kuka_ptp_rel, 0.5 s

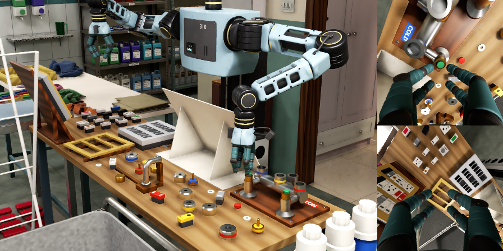R joints 142 100 -117 125 -82 114 74, 321 -400 355, 0 0 -100, -71 71 0, 27, tips 19 -22 131, 19 22 131, -19 22 131, -19 -22 131. L joints 92 112 -124 132 -113 67 60, 253 404 105, 0 0 -100, 82 57 0, 22, tips 19 19 131, 19 -19 131, -19 -19 131, -19 19 131. Torso joints 845. Base. Camera 1190 1426 684, -55 -77 -31, -81 58 -1

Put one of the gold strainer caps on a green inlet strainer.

L: PTP_REL {A1 0.01, A2 1.63, A3 2.98, A4 1.65, A5 1.74, A6 2.67, A7 -0.84}
L: GRIP(22.5)
